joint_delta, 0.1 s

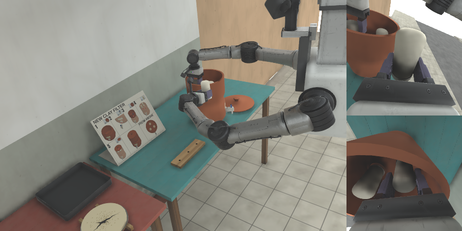R joints 91 26 -95 41 94 -87 -63, 713 -323 285, 0 0 -100, 98 -21 0, 47. L joints 67 7 -65 59 138 -65 -70, 583 -125 327, -32 -94 -14, -94 30 16, 47. Torso joints 350. Base. Camera 83 1254 1086, 40 -76 -51, -91 -38 -14

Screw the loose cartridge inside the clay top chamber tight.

R495502512503489497816498 L499500500500500500499495 B500500500
